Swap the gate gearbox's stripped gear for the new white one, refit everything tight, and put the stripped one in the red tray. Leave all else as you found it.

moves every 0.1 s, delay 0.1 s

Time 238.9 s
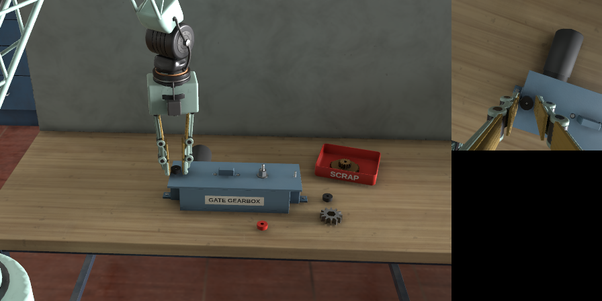C530 R469698571500600500593500536033e434512522

R500500500500458500500
R500500500500458500500
R500500500500458500500
R500500500500458500500
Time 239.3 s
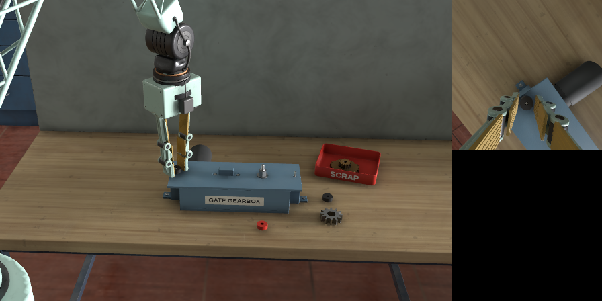C530 R469698571500600500561500579033e434512522

R500500500500458500500
R500500500500458500500
R500500500500458500500
R500500500500458500500
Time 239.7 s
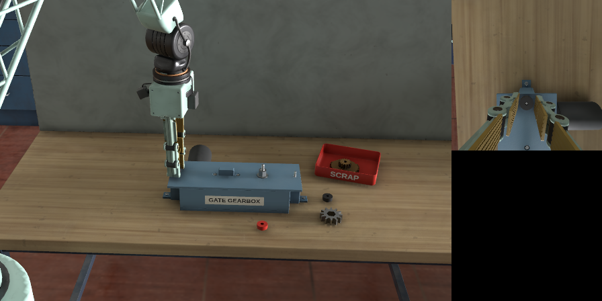C530 R469698571500600500504500600033e434512522

R500500500500458500500
R500500500500458500500
R500500500500459500500
R500500500500459500500
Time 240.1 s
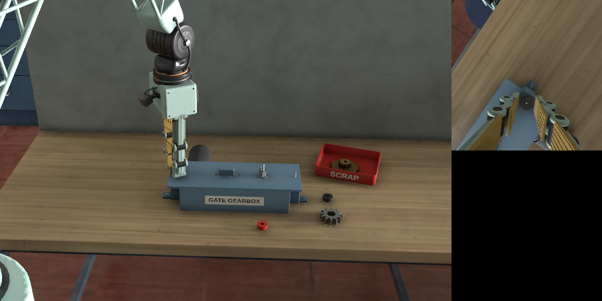C530 R469698571500600500445500584033e434512522

R500500500500458500500
R500500500500458500500
R500500500500458500500
R501500500500458500500
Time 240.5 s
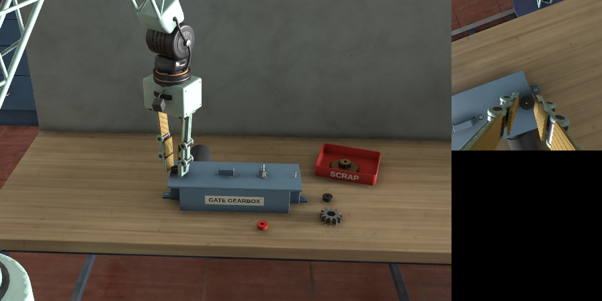C530 R469698571500600500407500537033e434512522

R501500500500458500500
R500500499500458500500
R500500500500458499500
R500500500500458499500
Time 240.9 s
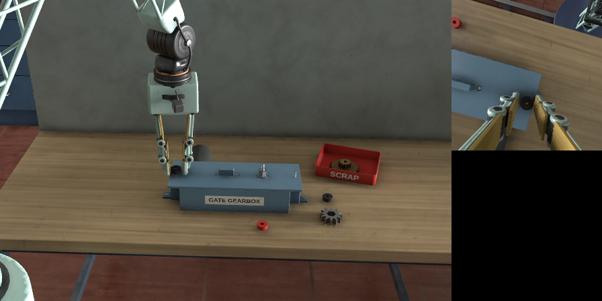C530 R469698571500600500405500468033e434512522

R500500500500458500500
R500500500500458500500
R500500500500458500500
R499500500500458500500
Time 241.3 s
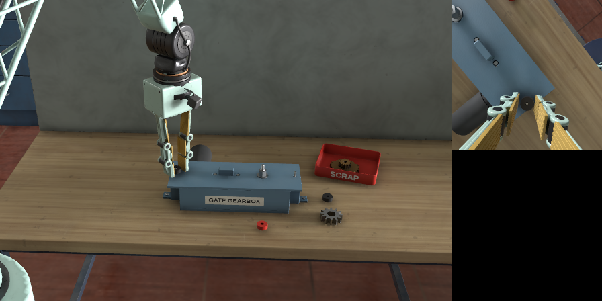C530 R469698571500600500435500424033e434512522

R500500500500458500500
R500500500500458500500
R500500500500458500500
R500500500500458500500
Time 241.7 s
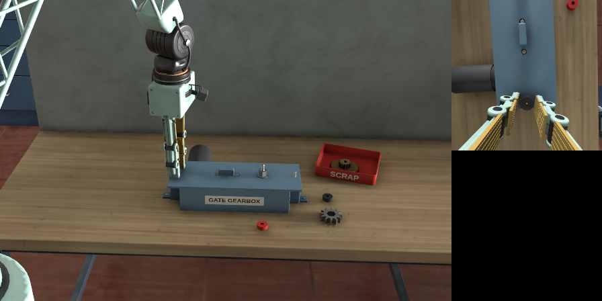C530 R469698571500600500492500400033e434512522

R500500500500458500500
R500500500500459500500
R500500500500461500500
R500500500500467500500
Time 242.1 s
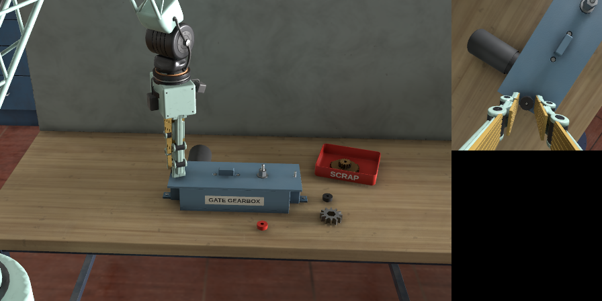C530 R469698571500600500549500413033e434512522

R500500500500477500500
R500500500500489500500
R500500500500497500500
hold
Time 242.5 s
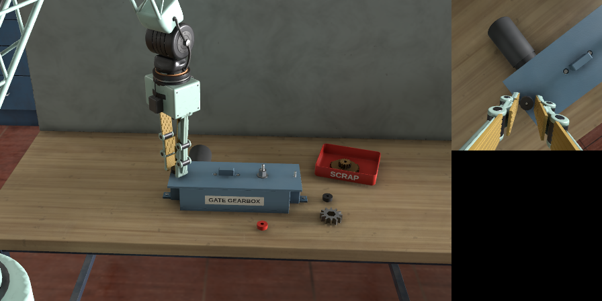C530 R469698571500600500567500426033e434512522

R500500500500500500485
hold
hold
hold
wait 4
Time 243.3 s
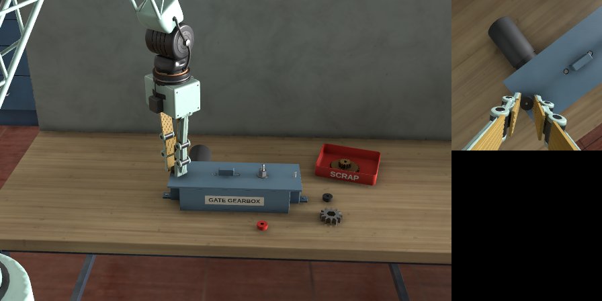C530 R469698571500600500567500426026e434512522

hold
hold
R500500500500504500490
R500500500500513500500
R500500500500524500500
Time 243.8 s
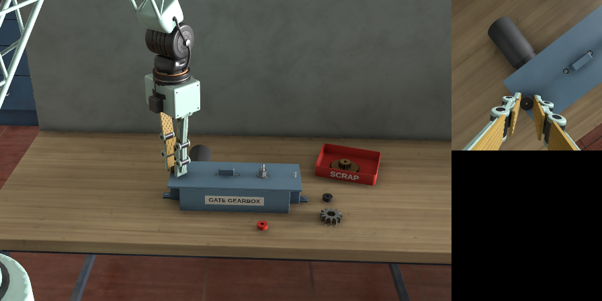C530 R469698571500600500564500423026e434512522

R500500500500534500500
R500500500500539500500
R500500500500541500500
R500500500500542500500
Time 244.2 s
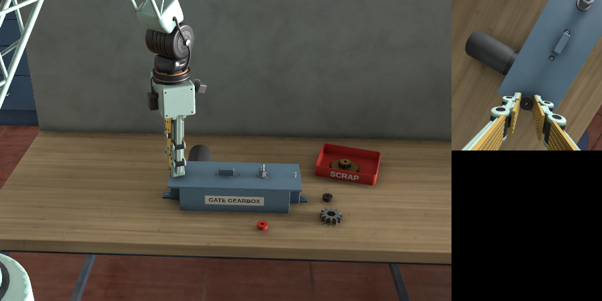C530 R469698571500600500511500401026e434512522

R500500500500543500500
R500500500500542500500
R500500500500542500500
R500500500500542500500
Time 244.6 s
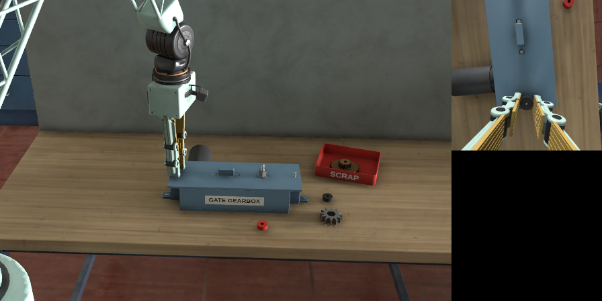C530 R469698570500600500451500413026e434512522

R500500500500542500500
R500500500500542500500
R500500500500542500500
R500500500500542500500
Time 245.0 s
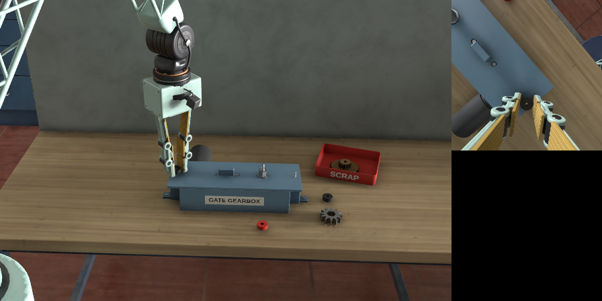C530 R469699570500600500410500457026e434512522

R500500500500542500500
R500500500500542500500
R500500500500542500500
R500500500500542500500
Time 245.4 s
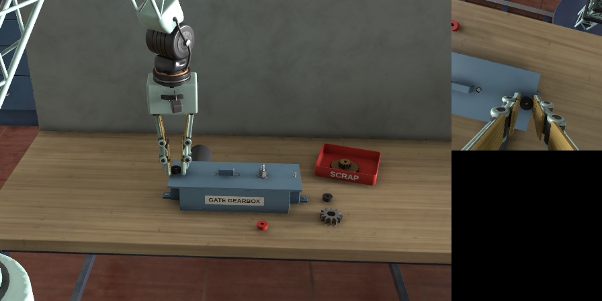C530 R469699570500600500402500517026e434512522

R500500500500542500500
R500500500500542500500
R500500500500542500500
R500500500500542500500
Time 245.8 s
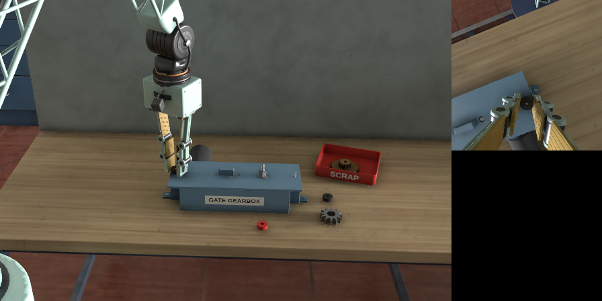C530 R469699570500600500425500566026e434512522

R500500500500542500500
R501500500500542500500
R501500500500542500500
R501500500500542500500
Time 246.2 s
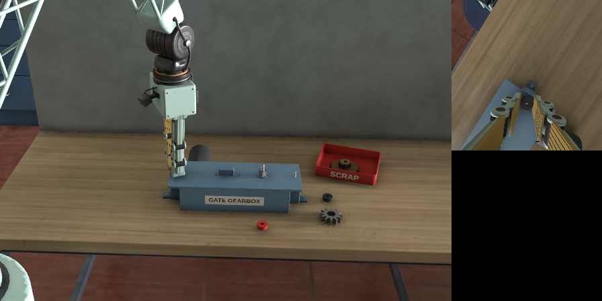C530 R469699570500600500477500597026e434512522

R500500500500542500500
R500500500500542500500
R500500500500542500500
R501500500500542500500
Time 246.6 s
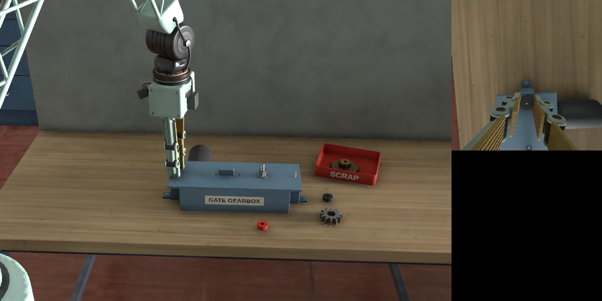C530 R469699571500600500537500593026e434512522

R501500500500542500500
R501500500500542500500
R500500500500542500500
R500500500500542500500
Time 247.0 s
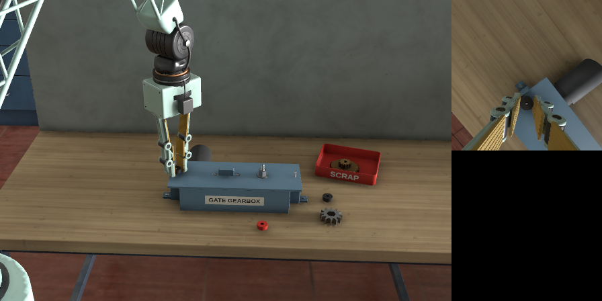C530 R469699571500600500588500547026e434512522

R500500500500542500500
R500500500500542500500
R500500500500542500500
R500500500500537500500
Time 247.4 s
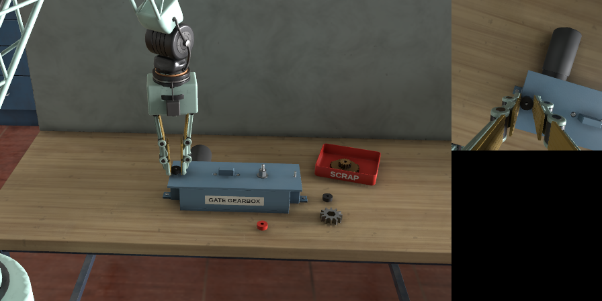C530 R469699571500600500599500487026e434512522

R500500500500530500510
R500500500500520500507
hold
hold
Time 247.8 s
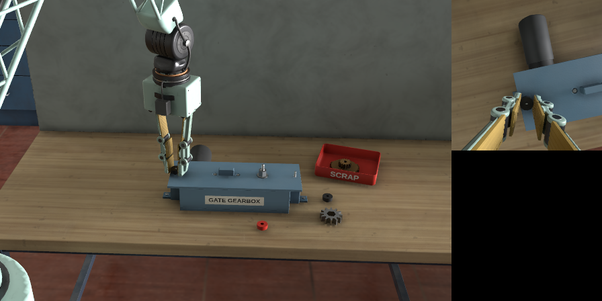C530 R469699571500600500591500458032e434512522

hold
hold
R500500499500490500500
R500500499500479500500
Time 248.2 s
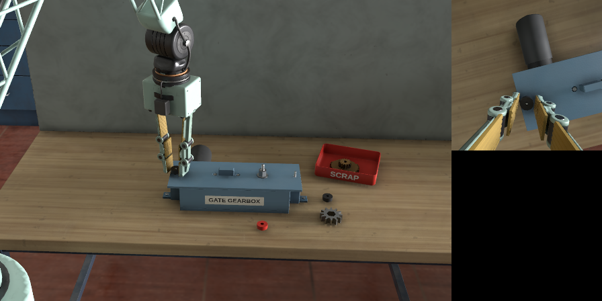C530 R469699571500600500591500459033e434512522

R500500500500468500500
R500500501500462500500
R500500500500458500500
R500500500500458500500
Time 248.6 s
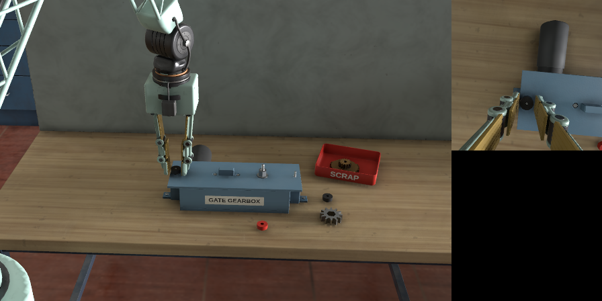C530 R469699571500600500600500506033e434512522

R500500500500458500500
R500500500500458500500
R500500500500458500500
R500500500500458500500
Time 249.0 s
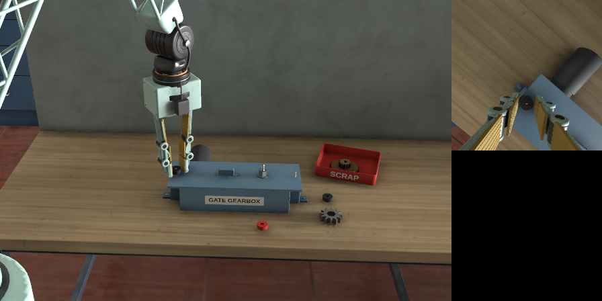C530 R469699570500600500572500569033e434512522

R500500500500458500500
R501500500500458500500
R501500500500458500500
R500500500500458500500
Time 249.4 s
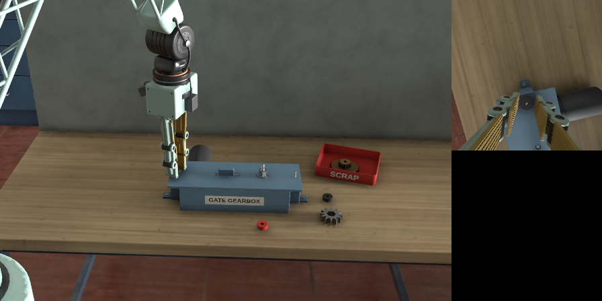C530 R469699571500600500526500596033e434512522

R499500500500458500500
R500500500500458500500
R500500500500458500500
R500500500500458500500
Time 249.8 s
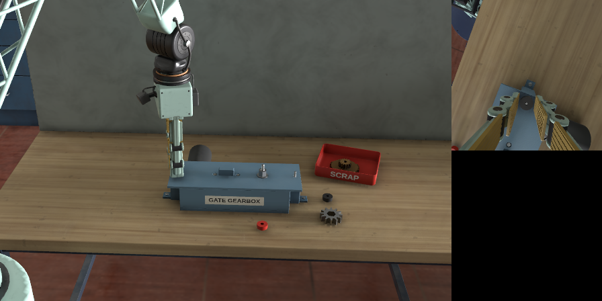C530 R469699571500600500465499594033e434512522

R500500500500458499500
R500500500500458499500
R500500500500458500500
R500500500500458500500
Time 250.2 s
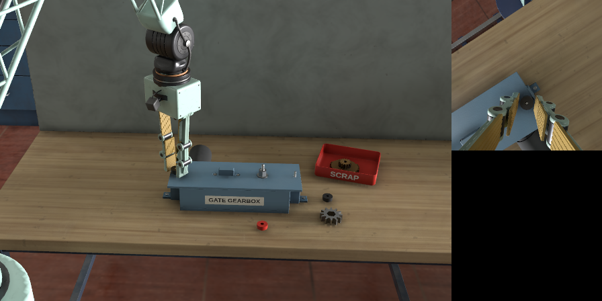C530 R469699571500600500413500550033e434512522

R500500500500458500500
R500500499500458500500
R500500500500458500500
R500500500500458500500
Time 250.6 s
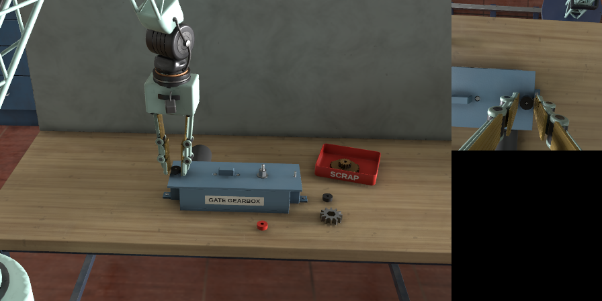C530 R469699570500600500400500498033e434512522

R500500500500457500500
R500500500500457500500
R500500500500458500500
R500500500500458499500
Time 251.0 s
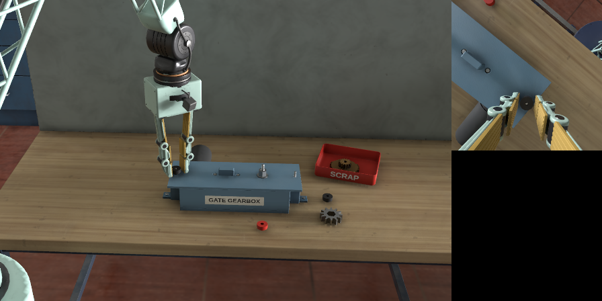C530 R469699571499600500425500433033e434513522

R500500500500458499500
R500500500500458500500
R500500500500458500500
R500500500500458500500
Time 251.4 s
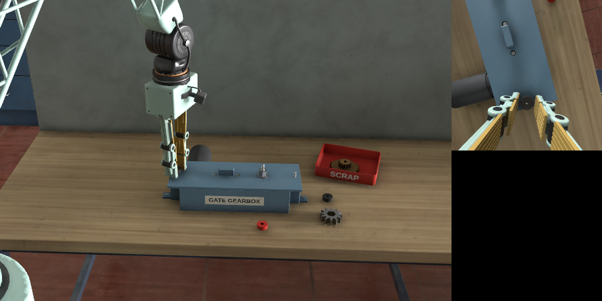C530 R469699570500600500471500404033e434512522

R500500500500458500500
R500500500500458500500
R500500500500458500500
R500500500500461500500
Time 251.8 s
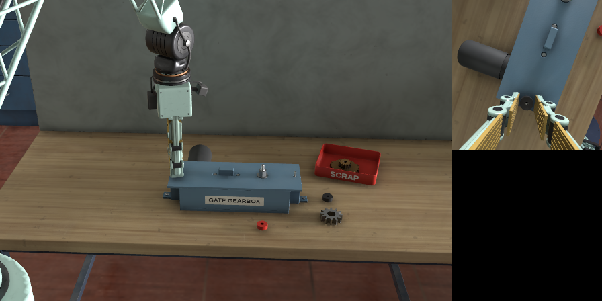C530 R469699571500600500532500405033e434512522

R500500500500468500500
R500500500500477500500
R500500500500488500500
hold
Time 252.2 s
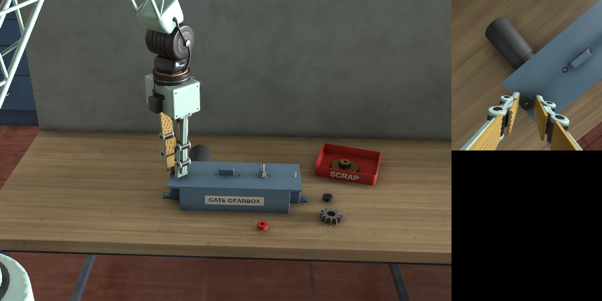C530 R469699571500600500568500427033e434512522

hold
R500500500500501500485
hold
hold
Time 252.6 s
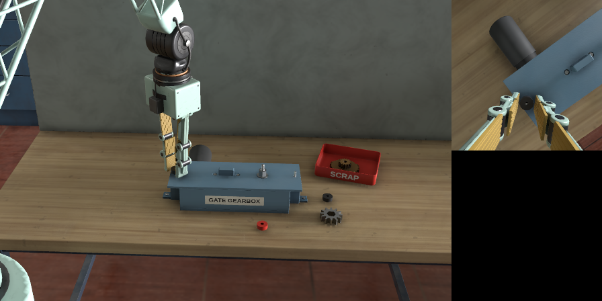C530 R469699571500600500568500427028e434512522

hold
hold
hold
R500500500500504500490
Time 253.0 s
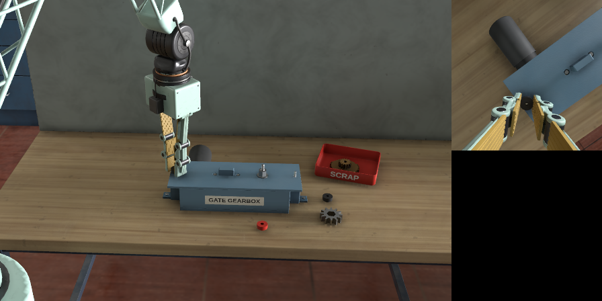C530 R469699571500600500568500427024e434512522

R500500500500512500500
R500500500500522500500
R500500500500533500500
R500500500500540500500
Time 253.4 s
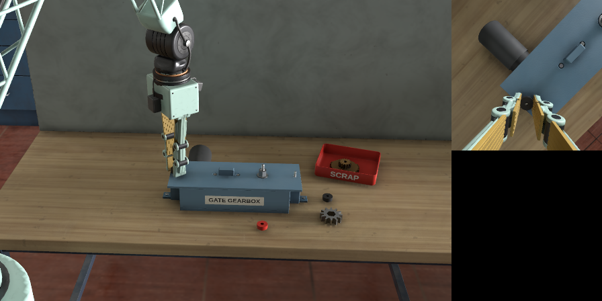C530 R469699571500600500543500410024e434512522

R500500500500542500500
R500500500500542500500
R500500500500541500500
R500500500500542500500
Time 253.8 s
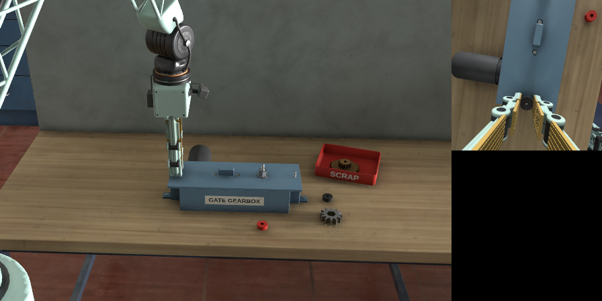C530 R469699570500600500476500403024e434512522

R500500500500542500500
R500500500500539500500
R500500500500532500500
R500500500500522500500
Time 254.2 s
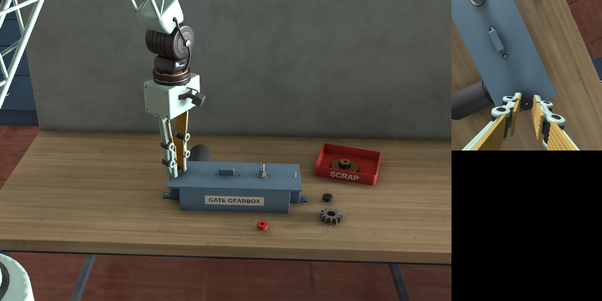C530 R469699570500600500434500425024e434512522

R500500500500511500500
hold
hold
R500500500500507500500
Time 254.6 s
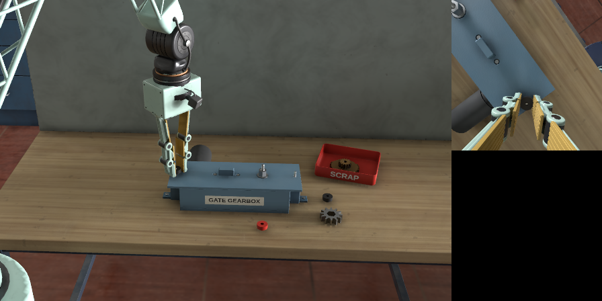C530 R469699570500600500427500432024e434512522

R500500500500515500500
R500500500500523500500
R500500500500527500500
R500500500500530500500
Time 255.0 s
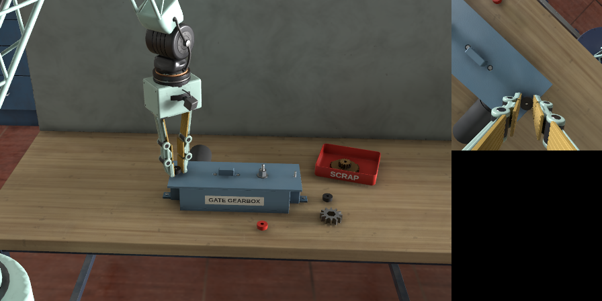C530 R469699570500600500411500455024e434513522

R500500500500531500500
R500500500500531500500
R500500500500530500500
R500500500500526500500
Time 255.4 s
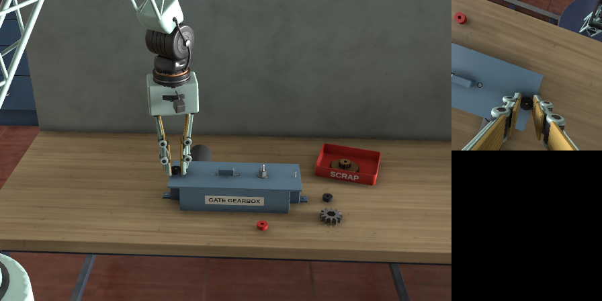C530 R469699570500600500400500494025e434513522

R500500500500520500500
R500500500500512500500
hold
hold
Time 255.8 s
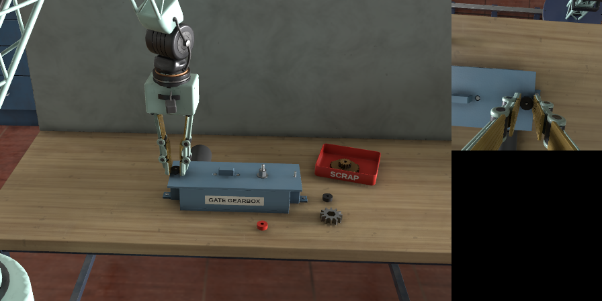C530 R469699570500600500401500512026e434513522

R500500500500502500514
hold
hold
hold
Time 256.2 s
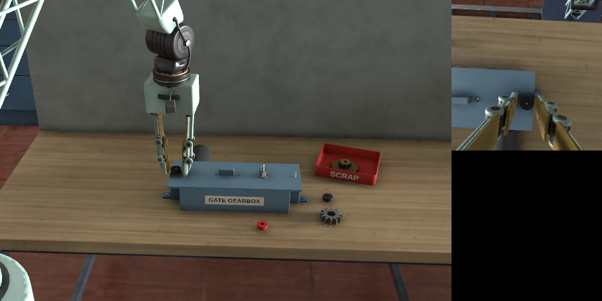C530 R469699570500600500401500513040e434513522

hold
hold
R500494500
R500486500500499500500
R501474500500495500500
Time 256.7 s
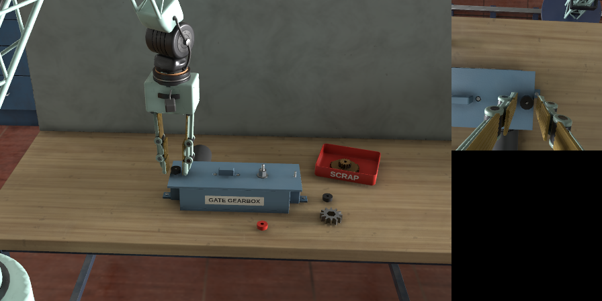C530 R469695570500600500401500512040e433511520

R504467500500491500500
R516464499500486500500
R530468499500483500500
R544477499499482501500
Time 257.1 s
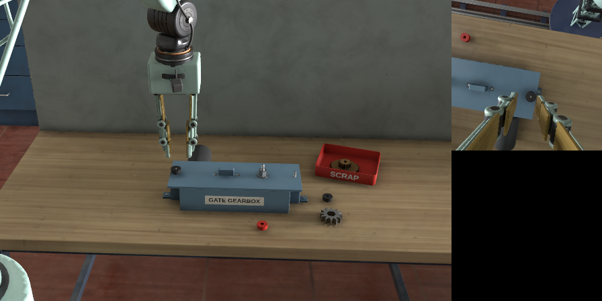C530 R475682570501600501400501495040e430505511

R552485498499482501500
R556492498500482500500
R557496497500481499500
R557499498500481498500
